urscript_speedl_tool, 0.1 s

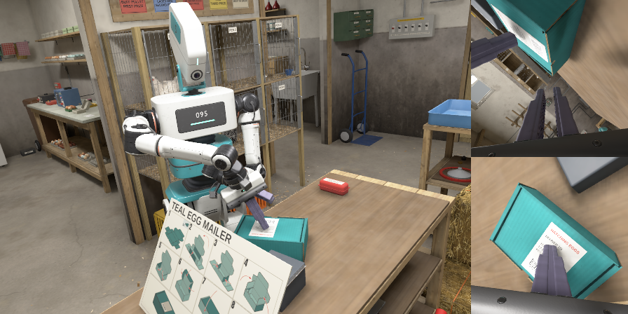R 31 568 924, 37 93 8, -91 37 -19, 0. L 61 542 1048, 78 27 -56, 17 77 62, 15. Base. Camera 671, -4 34 94, 99 10 0

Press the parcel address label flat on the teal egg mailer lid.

speedl(in_tool([-0.015, 0.005, 0.050, 0.00, 0.00, 0.00]), a=5) # right
rq_move(255) # right
speedl(in_tool([-0.126, 0.009, -0.012, -0.03, -0.02, -0.02]), a=5) # left
rq_move(160) # left
set_base([0.000, 0.000, 0.00])
